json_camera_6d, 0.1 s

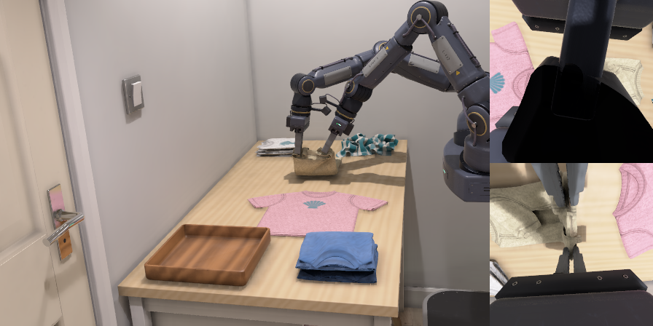R 182 -46 1955, -5 96 28, -27 25 -93, 7. L 272 -49 1925, -42 84 35, 27 -26 93, 7. Base. Camera 634, -8 -96 -28
{"right": {"position": [0.182, -0.046, 1.955], "rotation": [0.960, 0.119, -0.252, -0.275, 0.254, -0.927], "gripper": 0.007}, "left": {"position": [0.272, -0.049, 1.925], "rotation": [-0.868, -0.482, 0.119, 0.269, -0.256, 0.928], "gripper": 0.007}, "base": [0.000, 0.000, 0.000]}

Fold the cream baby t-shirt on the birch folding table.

{"right": {"position": [0.187, -0.059, 1.972], "rotation": [0.961, 0.119, -0.250, -0.272, 0.232, -0.934], "gripper": 0.006}, "left": {"position": [0.278, -0.063, 1.943], "rotation": [-0.866, -0.484, 0.125, 0.262, -0.227, 0.938], "gripper": 0.005}, "base": [0.000, 0.000, 0.000]}
